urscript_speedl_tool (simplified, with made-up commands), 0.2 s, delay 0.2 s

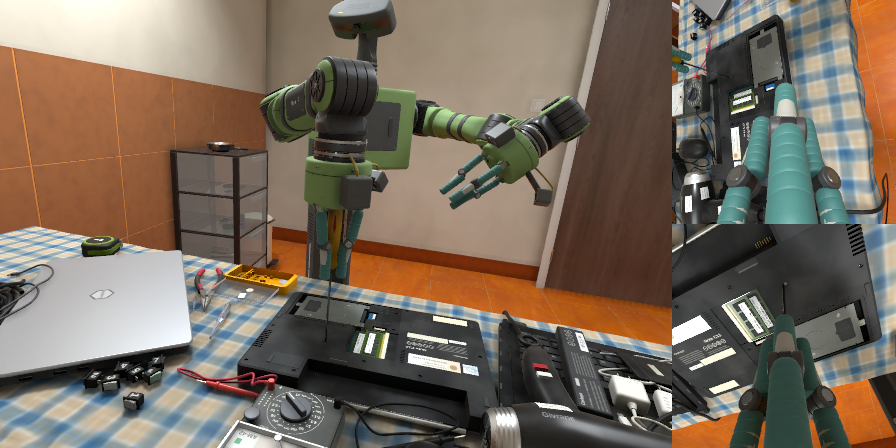R 5 195 472, -1 100 1, -99 -1 11, 13. L 218 122 663, -78 62 -8, 4 17 98, 24. Camera 340, 2 27 96, 100 -6 0

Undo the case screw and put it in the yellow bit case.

right: speedl(in_tool([0.005, 0.000, 0.000, 0.00, -0.01, 2.00]), a=5)
right: rq_move(255)
left: speedl(in_tool([0.000, 0.000, 0.000, 0.00, 0.00, 0.00]), a=5)
left: rq_move(195)
